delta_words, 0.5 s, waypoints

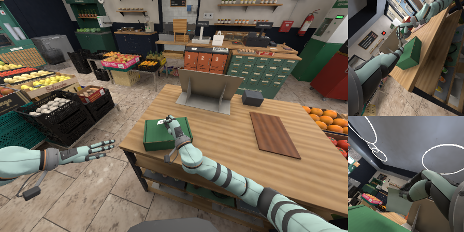R -38 380 378, -51 39 77, -2 -90 44, 0, tips 13 33 104, 18 42 105, 3 46 104. L -295 424 215, 21 96 19, -72 28 -63, 23, tips 47 -87 63, 22 -117 86, 4 -129 86. Base. Camera 1418, 0 67 74, 100 0 0

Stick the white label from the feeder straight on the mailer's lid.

R left 2 tipaway 0t501504499i499496498m500499499 L left 2 down 1 tipaway 0 open 1t500500501i500496495m500500500 B505455534
